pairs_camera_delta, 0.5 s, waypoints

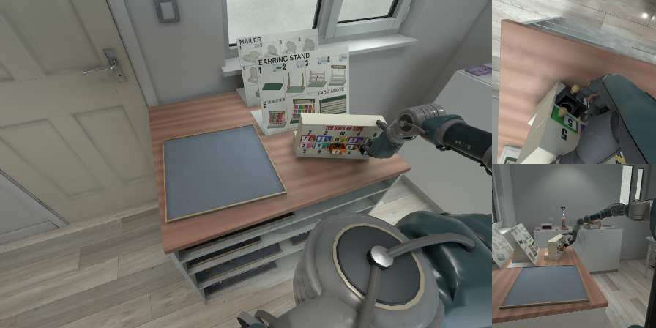R 438 -84 738, 5 -39 92, -2 92 39, 66, tips 15 -9 123, 14 101 124, 7 43 74, -10 40 66, -21 39 60. Base. Head -50 48. Camera 1426, 0 -67 -74

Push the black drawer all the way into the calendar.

position x=+1 y=+4 z=+5 rotation rx=+0.5 ry=+0.0 rz=+0.1 grip=-17 thumb thumb_x=+0 thumb_y=+25 thumb_z=+1 index index_x=+1 index_y=-11 index_z=+2 middle middle_x=+0 middle_y=+0 middle_z=+0 ring ring_x=+0 ring_y=+0 ring_z=+0 little little_x=+0 little_y=+0 little_z=+0 | base forward=+0 left=+0 turn_left=+0.0
